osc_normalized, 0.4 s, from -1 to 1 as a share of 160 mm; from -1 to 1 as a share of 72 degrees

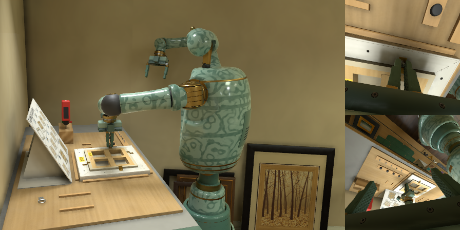R 450 -333 1245, 0 39 -92, -100 0 0, 110. L 487 138 937, -1 -1 -100, -77 -64 1, 8. Base. Camera -301 1479 1450, 32 -92 -22, -94 -34 5

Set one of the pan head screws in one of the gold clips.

[0.000, 0.000, 0.000, 0.000, 0.000, 0.000, -1.00, 0.004, -0.002, -0.021, 0.000, 0.000, 0.000, 0.99, 0.000, 0.000, 0.000]
